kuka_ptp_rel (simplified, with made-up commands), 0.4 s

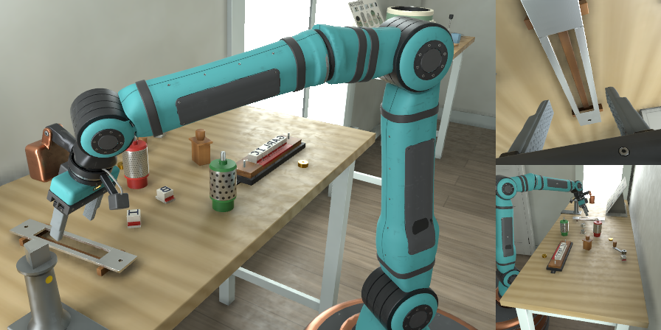R joints -55 4 99 -20 61 54, 514 533 67, 41 7 -91, -15 99 1, 66. Camera -145 943 518, 52 -74 -42, -82 -58 2

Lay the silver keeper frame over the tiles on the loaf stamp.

PTP_REL {A1 0.05, A2 0.08, A3 0.32, A4 -0.06, A5 -0.60, A6 -0.08}
